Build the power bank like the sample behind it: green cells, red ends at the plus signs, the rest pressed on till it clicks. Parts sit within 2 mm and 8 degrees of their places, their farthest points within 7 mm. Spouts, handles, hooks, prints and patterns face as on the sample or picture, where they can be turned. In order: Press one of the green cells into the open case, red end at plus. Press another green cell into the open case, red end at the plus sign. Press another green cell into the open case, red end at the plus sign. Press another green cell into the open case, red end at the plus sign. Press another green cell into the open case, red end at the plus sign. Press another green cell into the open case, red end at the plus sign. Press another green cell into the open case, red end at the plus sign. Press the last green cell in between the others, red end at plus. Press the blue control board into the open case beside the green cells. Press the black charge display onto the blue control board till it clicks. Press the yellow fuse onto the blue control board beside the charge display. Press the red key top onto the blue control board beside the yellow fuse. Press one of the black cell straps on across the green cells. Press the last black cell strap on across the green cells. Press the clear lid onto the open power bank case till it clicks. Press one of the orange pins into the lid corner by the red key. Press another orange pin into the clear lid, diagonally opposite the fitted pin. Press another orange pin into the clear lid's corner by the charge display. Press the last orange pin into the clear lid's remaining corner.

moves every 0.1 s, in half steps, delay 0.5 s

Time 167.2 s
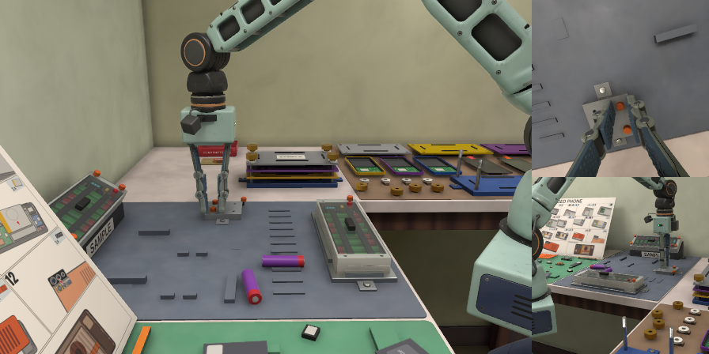C517 R477572441500600500400500498021e549466405

Re508496517
Re516494534
Re519496543
Re519498543
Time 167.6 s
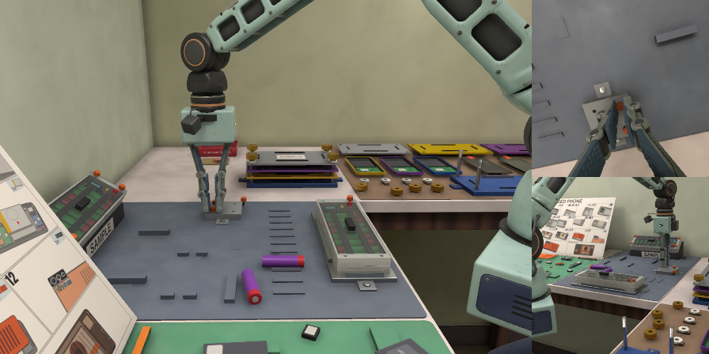C517 R477572441500600500400500497010e549466405

Re519500543
Re517504544
Re517506544
Re517508544
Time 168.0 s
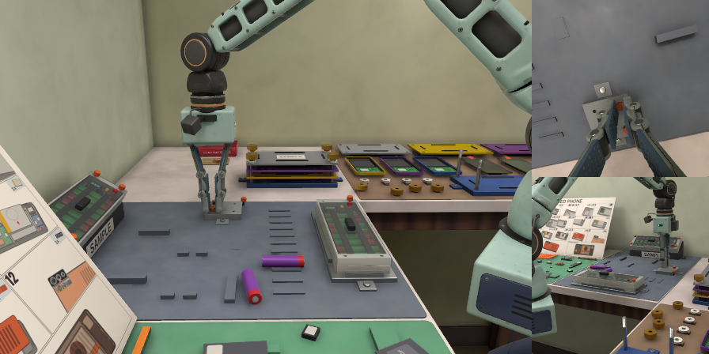C517 R477572441500600500400500497010e551466409

Re517510544
Re516512546
Re516516546
Re516518546
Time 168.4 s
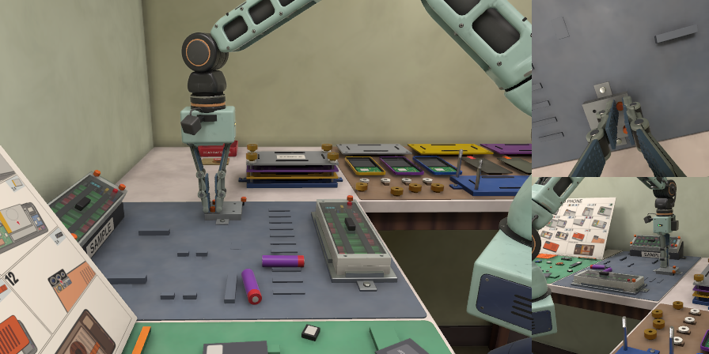C517 R477572441500600500400500497010e554466419

Re514522547
Re514526547
Re513530548
R500496500e513526540
